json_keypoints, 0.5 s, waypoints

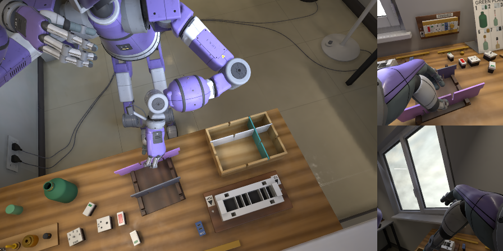R 383 36 548, 1 85 -53, 89 23 39, 96, tips 15 -12 123, 21 106 124, 4 106 125, -13 107 122. L 493 52 93, 12 -44 -89, -97 -24 -1, 31, tips 15 -24 125, 24 -69 126, 7 -70 125, -10 -40 66. Base. Camera 777 210 896, -44 1 -90, 12 99 -4
{"right": {"points": [381.5, -66.5, 611.4, 331.1, 22.3, 525.8, 434.6, 48.8, 570.9], "thumb": [15.0, -12.0, 123.1], "index": [21.1, 105.7, 124.2], "middle": [4.0, 106.3, 125.3], "ring": [-12.5, 106.7, 121.6]}, "left": {"points": [478.7, 104.4, 200.4, 468.1, 45.9, 93.1, 517.1, 58.3, 93.4], "thumb": [14.9, -24.0, 124.5], "index": [23.9, -69.1, 125.6], "middle": [6.5, -70.1, 125.3], "ring": [-10.3, -40.1, 65.5]}, "base": [0.0, 0.0, 0.000]}

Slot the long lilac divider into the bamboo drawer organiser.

{"right": {"points": [381.6, -66.6, 611.4, 331.2, 22.3, 525.7, 434.7, 48.7, 570.9], "thumb": [14.9, -12.0, 123.1]}, "left": {"points": [478.5, 105.7, 173.4, 477.4, 49.6, 66.2, 507.4, 57.2, 66.3], "thumb": [15.0, -33.9, 124.5], "index": [24.0, -57.1, 125.7], "middle": [6.5, -59.9, 125.3], "ring": [-10.3, -40.1, 65.2]}}
